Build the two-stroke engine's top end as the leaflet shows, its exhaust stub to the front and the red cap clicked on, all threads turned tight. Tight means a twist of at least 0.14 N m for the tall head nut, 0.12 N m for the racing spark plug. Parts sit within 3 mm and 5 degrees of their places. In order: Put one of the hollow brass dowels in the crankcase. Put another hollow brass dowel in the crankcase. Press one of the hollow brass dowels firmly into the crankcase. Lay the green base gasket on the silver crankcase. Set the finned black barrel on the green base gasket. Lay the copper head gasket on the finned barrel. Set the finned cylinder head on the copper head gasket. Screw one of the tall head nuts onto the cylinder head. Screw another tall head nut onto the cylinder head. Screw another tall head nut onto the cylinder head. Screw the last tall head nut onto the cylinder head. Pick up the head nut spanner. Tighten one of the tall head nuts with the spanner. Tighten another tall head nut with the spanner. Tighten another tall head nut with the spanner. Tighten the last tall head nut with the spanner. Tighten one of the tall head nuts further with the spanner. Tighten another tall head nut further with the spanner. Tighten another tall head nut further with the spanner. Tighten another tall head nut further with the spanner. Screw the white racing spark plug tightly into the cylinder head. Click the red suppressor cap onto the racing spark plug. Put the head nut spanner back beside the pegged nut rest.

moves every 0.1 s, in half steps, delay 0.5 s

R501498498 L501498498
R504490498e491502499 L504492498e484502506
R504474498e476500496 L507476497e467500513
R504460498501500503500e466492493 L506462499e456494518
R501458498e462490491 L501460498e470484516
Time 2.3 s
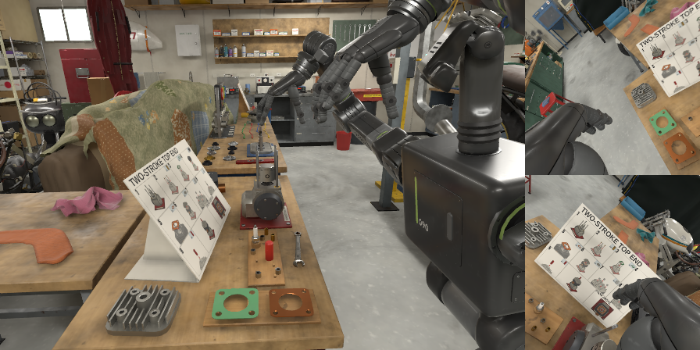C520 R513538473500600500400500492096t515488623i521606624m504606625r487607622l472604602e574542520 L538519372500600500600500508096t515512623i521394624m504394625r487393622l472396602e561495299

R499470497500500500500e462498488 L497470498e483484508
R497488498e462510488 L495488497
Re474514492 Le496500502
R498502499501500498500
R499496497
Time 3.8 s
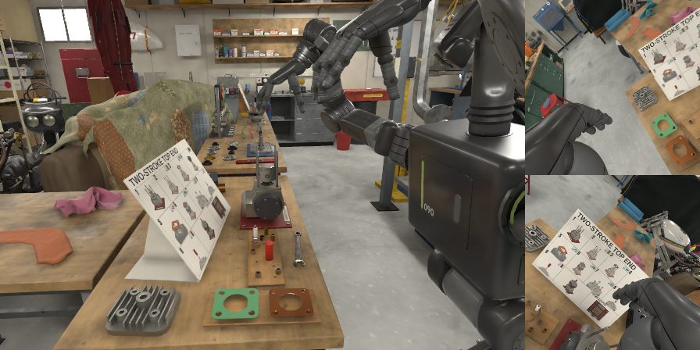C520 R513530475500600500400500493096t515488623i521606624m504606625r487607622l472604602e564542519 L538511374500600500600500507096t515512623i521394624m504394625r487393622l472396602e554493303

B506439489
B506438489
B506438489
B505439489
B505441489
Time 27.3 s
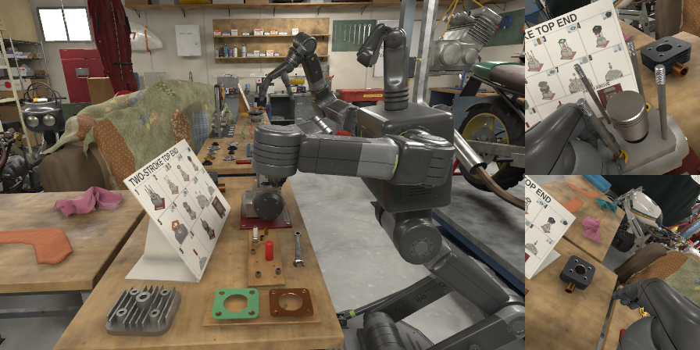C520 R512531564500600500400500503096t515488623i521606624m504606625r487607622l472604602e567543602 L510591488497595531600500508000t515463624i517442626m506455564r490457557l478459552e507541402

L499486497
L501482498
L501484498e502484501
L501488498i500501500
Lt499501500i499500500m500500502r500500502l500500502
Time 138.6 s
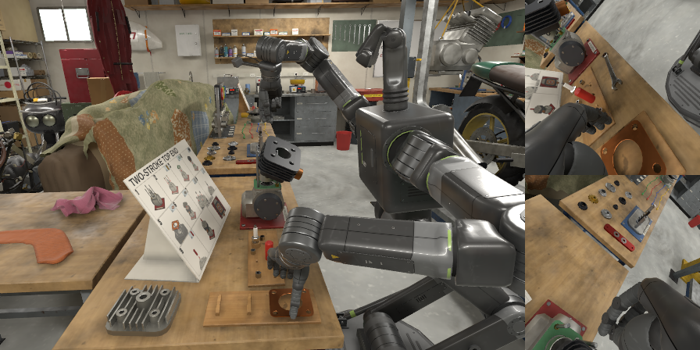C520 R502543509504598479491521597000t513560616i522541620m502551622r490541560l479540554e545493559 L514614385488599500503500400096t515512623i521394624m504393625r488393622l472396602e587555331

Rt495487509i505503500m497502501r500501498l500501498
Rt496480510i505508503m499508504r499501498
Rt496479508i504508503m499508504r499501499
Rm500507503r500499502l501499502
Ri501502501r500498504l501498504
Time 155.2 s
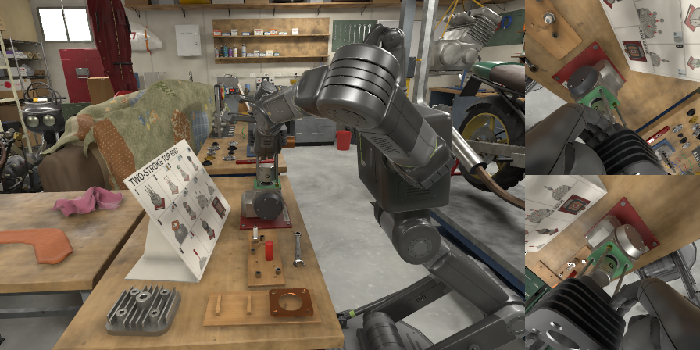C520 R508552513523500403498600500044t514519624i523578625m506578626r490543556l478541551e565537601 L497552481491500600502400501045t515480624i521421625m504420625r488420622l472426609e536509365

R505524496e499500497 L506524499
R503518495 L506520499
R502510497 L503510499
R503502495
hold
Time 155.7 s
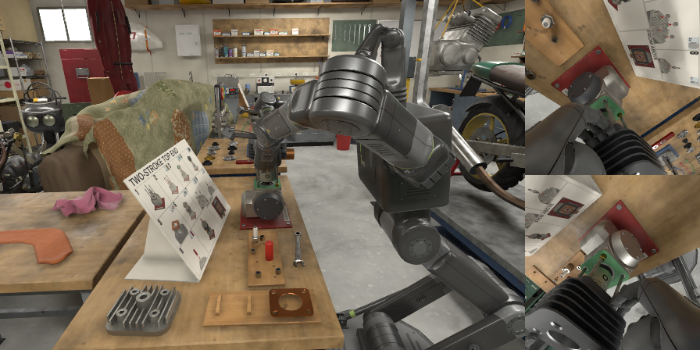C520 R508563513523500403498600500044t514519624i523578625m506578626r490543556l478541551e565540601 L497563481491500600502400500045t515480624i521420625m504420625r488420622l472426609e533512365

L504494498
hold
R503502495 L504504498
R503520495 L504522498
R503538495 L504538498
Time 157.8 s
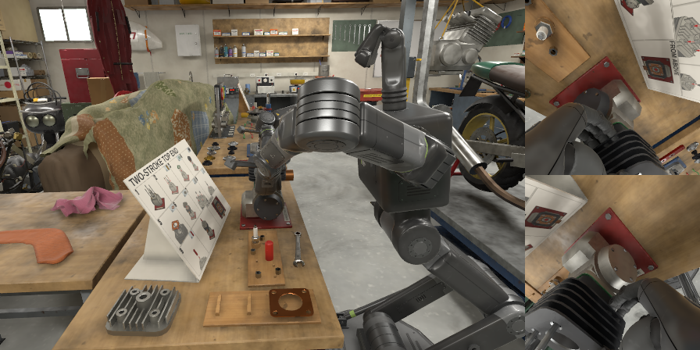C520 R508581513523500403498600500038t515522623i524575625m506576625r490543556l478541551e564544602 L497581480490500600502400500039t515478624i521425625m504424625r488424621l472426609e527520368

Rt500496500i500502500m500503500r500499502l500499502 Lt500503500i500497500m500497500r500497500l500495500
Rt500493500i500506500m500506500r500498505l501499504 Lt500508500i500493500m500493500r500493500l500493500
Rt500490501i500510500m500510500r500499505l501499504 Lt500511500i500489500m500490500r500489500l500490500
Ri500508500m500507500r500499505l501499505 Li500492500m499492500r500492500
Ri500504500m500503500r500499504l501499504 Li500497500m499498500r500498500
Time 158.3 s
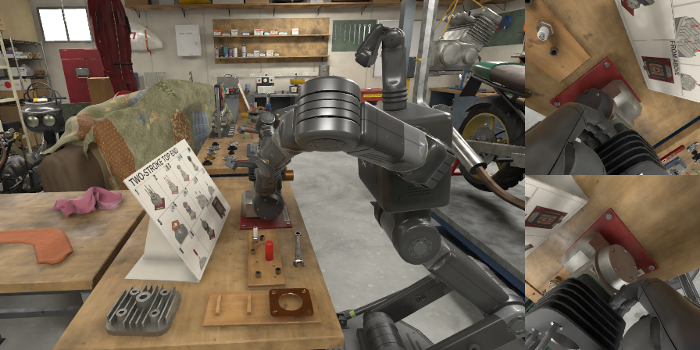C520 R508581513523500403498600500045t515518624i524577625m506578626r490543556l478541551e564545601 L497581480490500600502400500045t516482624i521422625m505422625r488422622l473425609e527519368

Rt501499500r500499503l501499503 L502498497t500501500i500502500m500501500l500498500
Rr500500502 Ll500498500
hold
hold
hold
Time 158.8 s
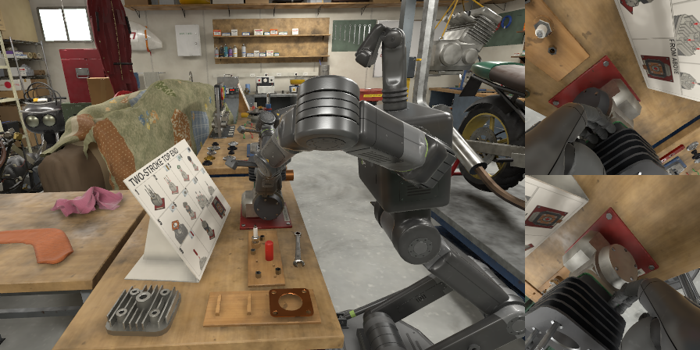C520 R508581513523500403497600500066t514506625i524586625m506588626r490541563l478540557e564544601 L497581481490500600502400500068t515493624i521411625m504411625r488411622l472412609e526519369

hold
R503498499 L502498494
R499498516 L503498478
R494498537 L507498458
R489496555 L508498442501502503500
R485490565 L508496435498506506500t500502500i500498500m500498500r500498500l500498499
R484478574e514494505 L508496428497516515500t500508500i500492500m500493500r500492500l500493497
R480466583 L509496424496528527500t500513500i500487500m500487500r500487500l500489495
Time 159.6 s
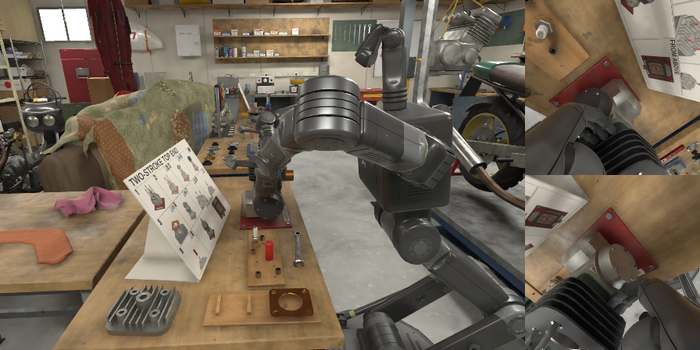C520 R508581513523500403497600500066t515506624i524587625m506588626r490540566l479539559e564544601 L497581481490500600502400500066t515494624i521413625m504412625r488412622l472410609e526519368

R479456590 L509494416495544543500t500516499i500485499m500484500r500484500e558566433
R479454590 L509492412492556558500i500490499
R484458574 L509490409492566565500l499493496
R488468557 L511490410492568568500l499493496
R494480530 L512492411491570569500
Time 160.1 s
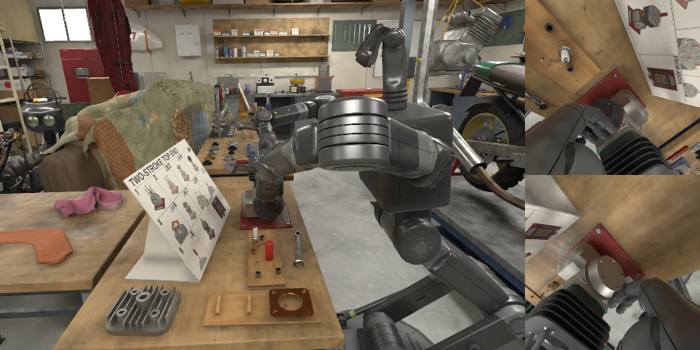C520 R505579526523500403498600500066t515506624i524587625m506588626r490540566l479539559e567545603 L498580468495501600506400501072t515496624i521410625m504410625r488409622l473410609e535526355

L513494414491570569500
L515498418491570569500e526510486
L514500420491568569500e529508486
L517500419491570569500e528504488
L519500419490570568500
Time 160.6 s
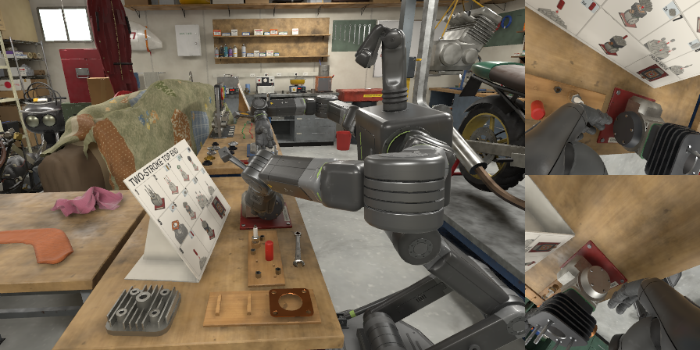C520 R500570545523500403498600500066t515506624i524587625m506588626r490540566l479539559e568544603 L502580447535513593548412494096t515512623i521394624m504394625r488393622l473400605e548540342

L521502420491570569500
L523506421491568569500
L523520421490568568500
L524536419490570568500
L525552418490570568500
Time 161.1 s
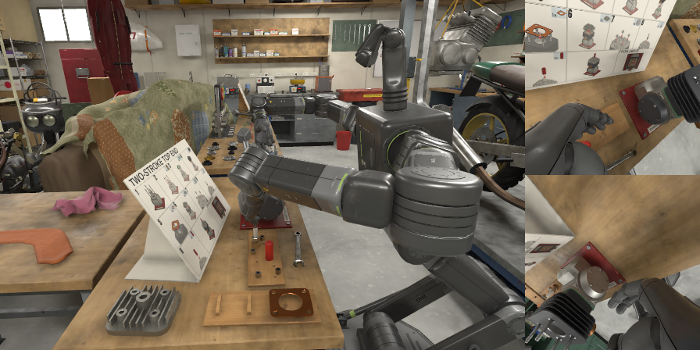C520 R500569546524500403498600500066t515506624i524587625m506588626r490540566l479539559e568544603 L506581427563549561577447463096t515512623i521394624m504394625r488393622l473399604e555544337

L526560416491570569500
L528566417491568566500
L527570422490566564500
L522574440492556555500
L516574462494546544500
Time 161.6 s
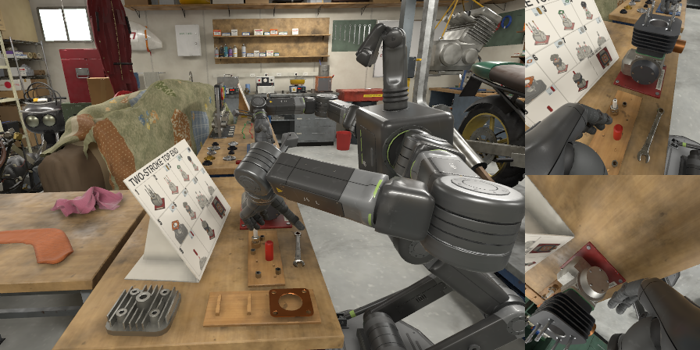C520 R500569546523500403498600500066t515506624i524587625m506588626r490540566l479539559e568544603 L510586406548585523564484424096t515512623i521394624m504394625r488393622l473399604e566547334

L510568482496532531500
L505556493497522522500
L500532500
hold
hold
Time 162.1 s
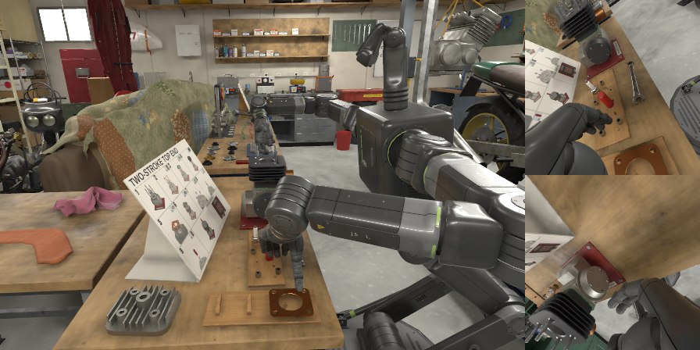C520 R500569546523500403498600500066t515506624i524587625m506588626r490540566l479539559e568544603 L514603387504600501519500402096t515512623i521394624m504394625r488393622l473399604e583551331

hold
hold
hold
R499500502
hold
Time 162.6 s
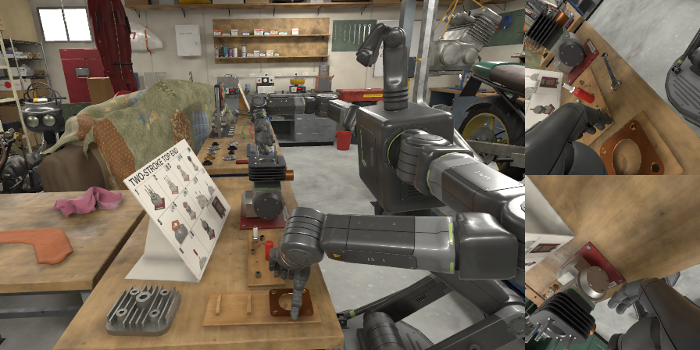C520 R500569546523500403498600500066t515506624i524587625m506588626r490540566l479539559e568544603 L515614385487599500503500400096t515512623i521394624m504394625r488393622l473399604e587552331

R499500502
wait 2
L502514501
L502528504
L502534504
L501528503
L500516500
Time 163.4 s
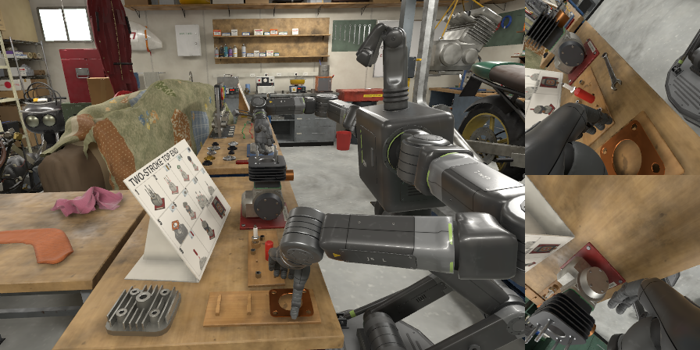C520 R500569546523500403498600500066t515506624i524587625m506588626r490540566l479539559e568544603 L515614385488599500503500400096t515512623i521394624m504394625r488393622l473399604e587552331

hold
hold
hold
Lt500491501i500504501m500505500r500505500l499505503
hold
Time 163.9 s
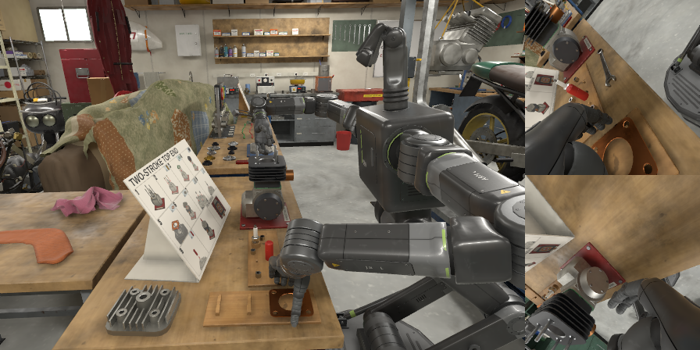C520 R500569546523500403498600500066t515506624i524587625m506588626r490540566l479539559e568544603 L515620385488599500503500400096t515512623i521394624m504394625r488393622l473399604e585552331

Lt500492501i500505501m500505500l499505502
Lt499494500i500506500m500505500r500504500l500505502
Lt500494500m500505500r500504500l500506502
Lt500494500i500504500m500505500r500504500l500506501
Lt500499500i499500500m500505500r500504500
Lt500496500i500502500m500501500r500506500l499493498
Lt500491501i500504501r500506500
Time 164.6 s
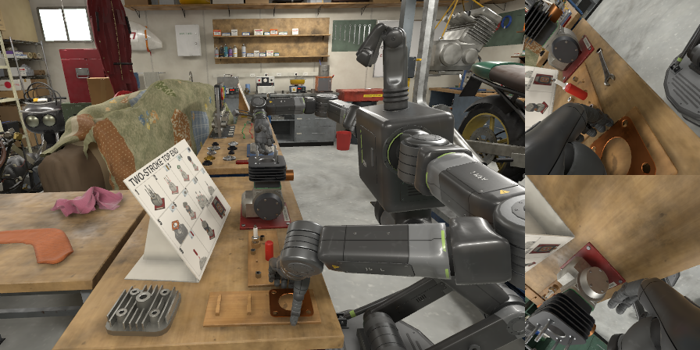C520 R500569546523500403498600500066t515506624i524587625m506588626r490540566l479539559e568544603 L515620385488599500503500400090t515503624i521399625m504399625r488398622l473405607e585552331

Lt500488501i500505501m500501500r500501500
Lt499489501i500505501
Lm500503500r500501500
hold
hold
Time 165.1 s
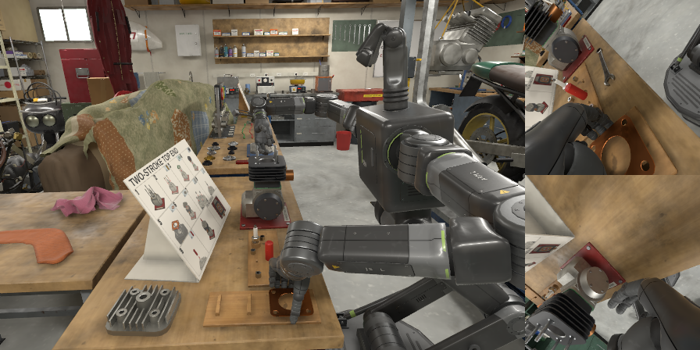C520 R500569546523500403498600500066t515506624i524587625m506588626r490540566l479539559e568544603 L515620385488599500503500400082t516500624i521403625m504404625r488405622l473415610e585552331

L500490500
L500480500
L499468504500498500500
L499464512500496500500
L496454538500484500500
L492444568500472500500
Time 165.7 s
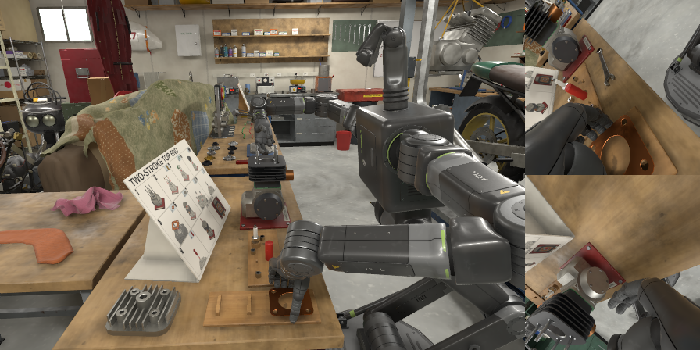C520 R500569546523500403498600500066t515506624i524587625m506588626r490540566l479539559e568544603 L515620385488599500503500400080t515498624i521404625m504403625r488405622l472407608e585552331

L490432595500462500500
L489426609500458500500
L489420616500454500500
L487420617501452498500
L487420617503450499500e383468526
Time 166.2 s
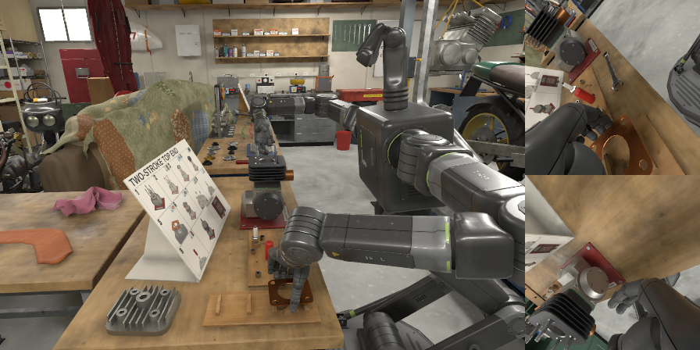C520 R500569546523500403498600500066t515506624i524587625m506588626r490540566l479539559e568544603 L514613388488599499507500400080t515498624i521404625m504403625r488406622l472407608e586552331

L487420617503450499500
L489420616502450501500
L489418616500452500500
L489420616501452498500e358412611
L489420616503452499500e375402633
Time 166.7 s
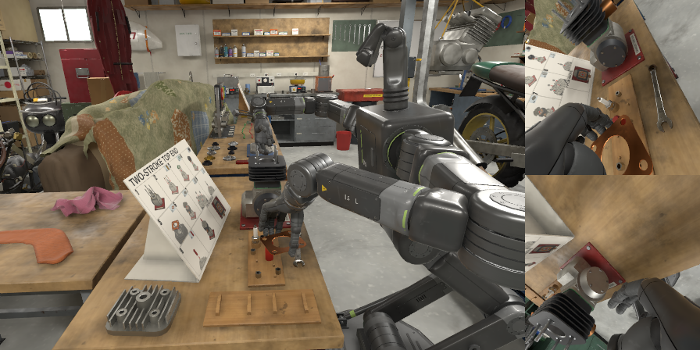C520 R500569547523500403498600500066t515506624i524587625m506588626r490540566l479539559e568544603 L512596412489599494539499408080t515498624i521404625m504403625r488406622l472407608e573550332

L487418617502450501500e395396649
L490420617502452501500e420400656
L490420617500452500500e446402657
L491418615502452501500e470408661
L490418614500452500500e488418659
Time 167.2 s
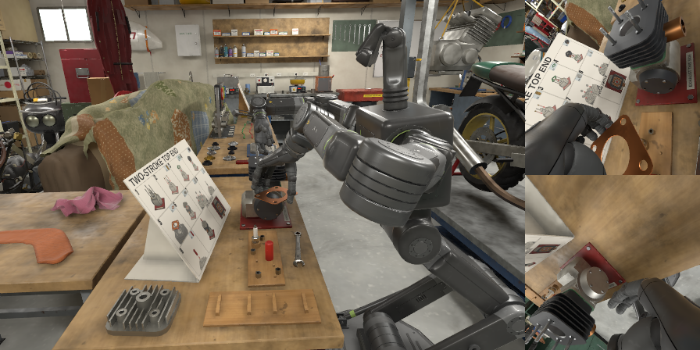C520 R500570547523500403498600500066t515506624i524587625m506588626r490540566l479539559e568543603 L508578440492599490572499430080t515498624i521404625m504403625r488406622l472407608e539535349

L490420614502452501500
L489424616500452500500
L491438612500454500500e534446656
L492494586500464500500e533464622
L495554553501478503500
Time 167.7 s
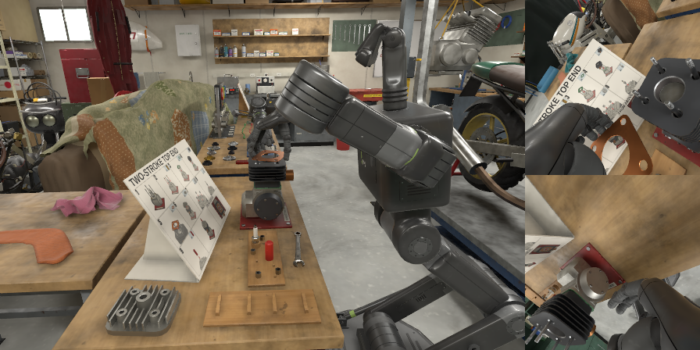C520 R500570547524500403498600500066t515506624i524587625m506588626r490540566l479539559e568544603 L505559468496599488593500464080t515498624i521404625m504403625r488406622l472407608e521512385

L498584521502490501500e480532540
L499572504
L499540497
L502516497
hold
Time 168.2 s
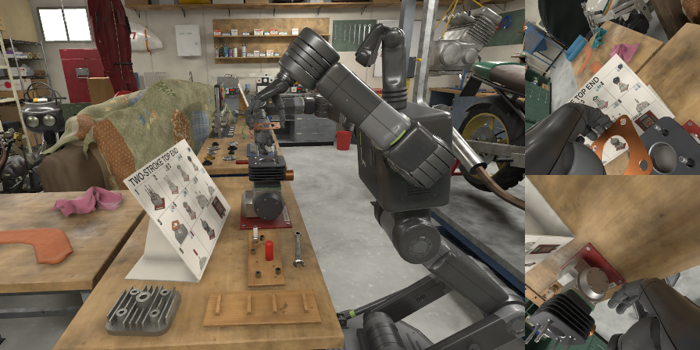C520 R500570547523500403498600499066t515506624i524587625m506588626r490540566l479539559e568543603 L503545494501599487600499500080t515498624i521404625m504403625r488406622l472407608e526498420

hold
R501498498
hold
hold
L502496497
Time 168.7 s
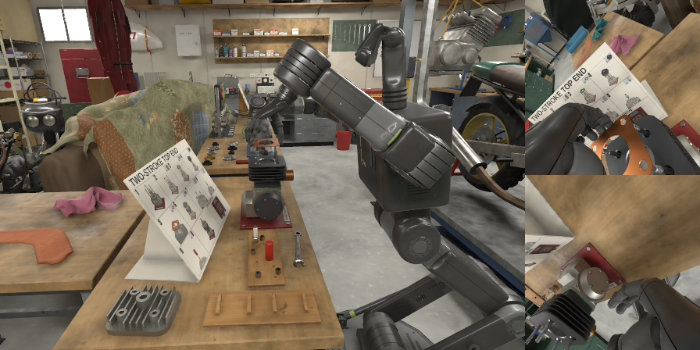C520 R499570547524500403498600500066t515506624i524587625m506588626r490540566l479539559e568543603 L502559497501599488600500505080t515498624i521404625m504403625r488406622l472407608e522503425

hold
hold
L502496497
hold
hold
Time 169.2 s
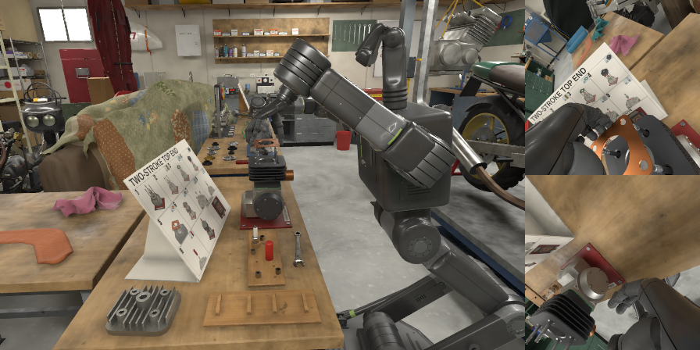C520 R499570547523500403498600500066t515506624i524587625m506588626r490540566l479539559e568543603 L502559497501599488600500505080t515498624i521404625m504403625r488406622l472407608e522503425

L503510499496500502500
L503522502492502502500
L505526503492502502500
L504518501
L504512498499500502500
L502510497
hold
L501502498
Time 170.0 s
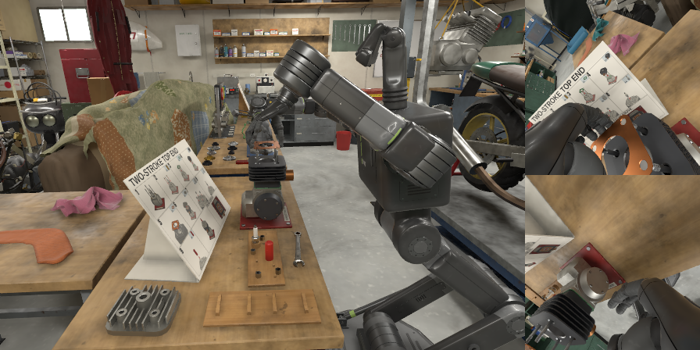C520 R500570547523500403498600500066t515506624i524587625m506588626r490540566l479539559e568543603 L502561497500599484600500504080t515498624i521404625m504403625r488406622l472407608e522503426

hold
hold
hold
hold
hold
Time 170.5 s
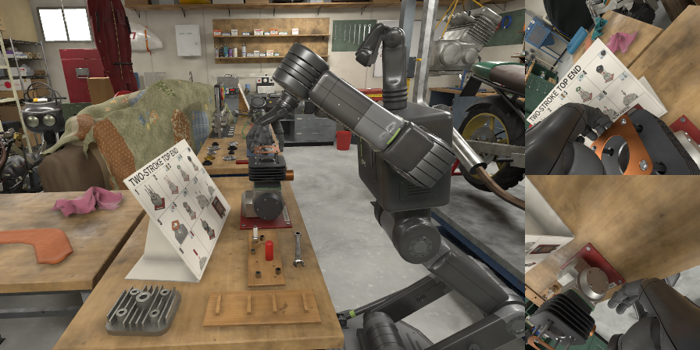C520 R499570547523500403498600500066t515506624i524587625m506588626r490540566l479539559e568543603 L502564497500599483600501504080t515498624i521404625m504403625r488406622l472407608e522505428

L504496498t501491500r500502500
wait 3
L501516498497500501500
L501532498496498502500e489524516
L502538497e483532515
L502530497e482534512
L504514498499500502500
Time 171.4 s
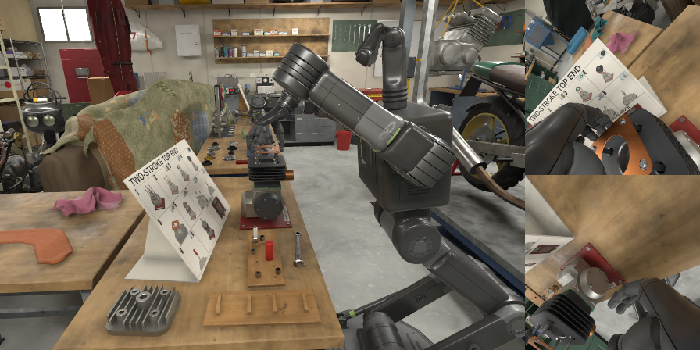C520 R499570547523500403498600500066t515506624i524587625m506588626r490540566l479539559e568543603 L503564498500599483600501504080t516498624i521404625m504403625r488407621l472407608e522505428

L504506498
Lt500491500i500506500m500503500r500501500l500501500
Lt500491500m500503500l500502501
Lt500495500i500504499m500505500r500505500l500504501
Lt500510500i500498500m500499500r500495500l500494497
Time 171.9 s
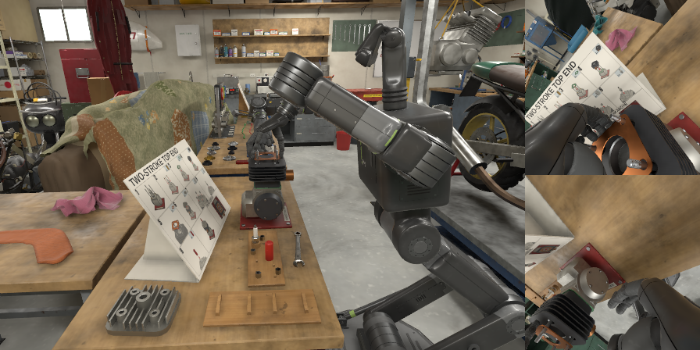C520 R499570547523500403498600500066t515506624i524587625m506588626r490540566l479539559e568543603 L502571497499598481600502505080t516498624i521404625m504403625r488407621l472407608e519509429

L504498498t500516500i500492500m500492500r500489500l501491496
L504498498t501517500m500489501r500485500l500487494
Li500494499l500493497
L502486497m500497500l499497498
L502468497
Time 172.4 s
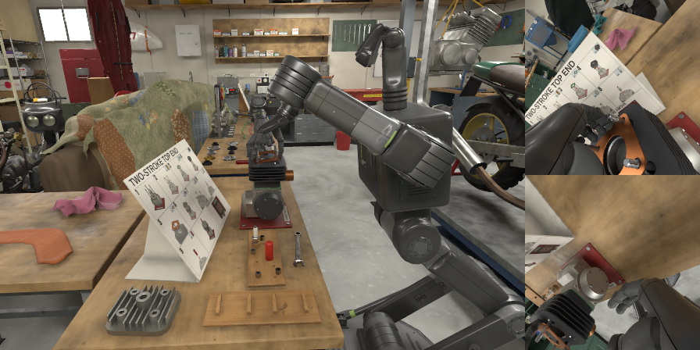C520 R500570547523500403498600500066t515506624i524587625m506588626r490540566l479539559e568544603 L503571498499598481600502505073t515493624i521405625m504405625r488409622l472409609e519510430

L502444497
L501424498
L503420499e526462498
L502428497e533454498
L504450498e532458500
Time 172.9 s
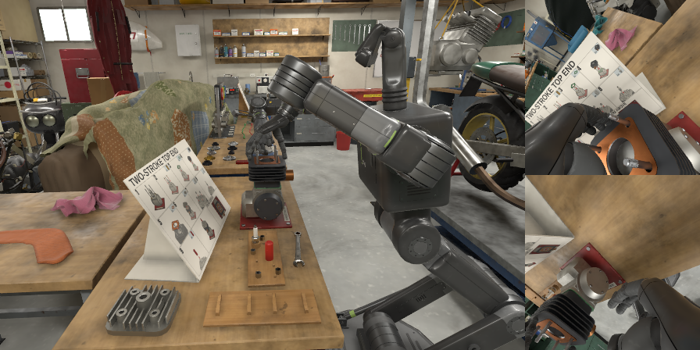C520 R499570547523500403498600500066t515506624i524587625m506588626r490540566l479539559e568544603 L503571498499598481600502505096t515511623i521396624m504395626r488394622l473397603e519510430

L502472497
hold
hold
hold
hold
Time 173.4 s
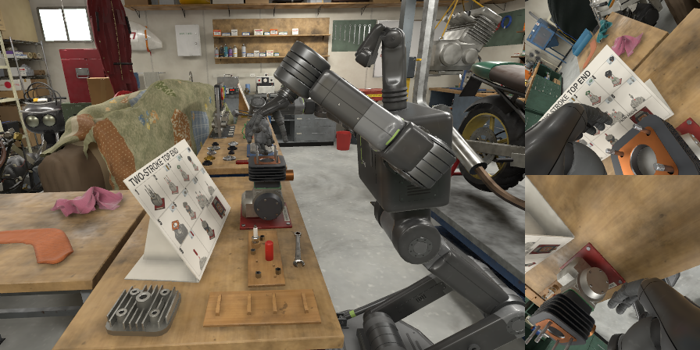C520 R499570547524500403498600500066t515506624i524587625m506588626r490540566l479539559e568544603 L503555498498598481600502505096t515511623i521395624m504395625r488394622l473400604e523503428

hold
hold
hold
hold
hold
